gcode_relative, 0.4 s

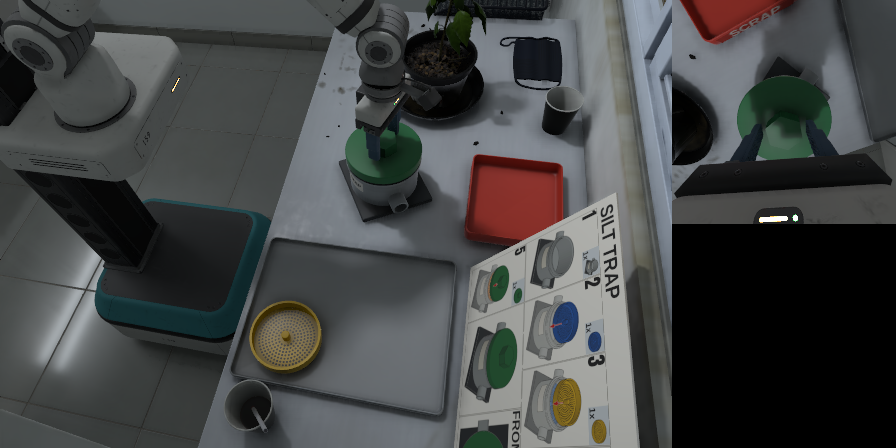R 642 0 127, 0 0 -100, -34 -94 0, 61. Base. Camera 746 -618 819, -19 51 -84, 97 21 -9

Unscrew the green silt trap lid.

G91 G1 X0.2 Y-0.2 Z0.0 A-0.4 B0.2 C-43.9 S61.2
